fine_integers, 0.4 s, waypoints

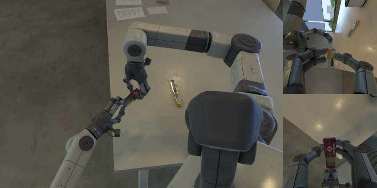R 500 -330 206, 0 0 -100, -100 0 0, 27, tips 0 -22 146, 12 21 146, -12 21 146. L 502 -258 198, 0 -100 0, 0 0 -100, 17, tips 0 18 130, 12 -16 131, -12 -16 131. Camera 90 169 905, 41 -53 -74, -79 -61 1
50018,-33047,20639,22200,-22218,-7,2665,0,-2233,14582,1151,2140,14648,-1151,2143,14623,50174,-25752,19806,-19,-22155,22221,1670,0,1789,12974,1152,-1593,13085,-1152,-1588,13082

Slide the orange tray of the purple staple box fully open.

50014,-33035,20645,22201,-22218,-8,1164,0,-1574,14413,1151,1574,14459,-1151,1707,14503,50415,-26439,19831,-19,-22155,22220,1873,0,1853,12972,1152,-1698,13085,-1151,-1693,13081
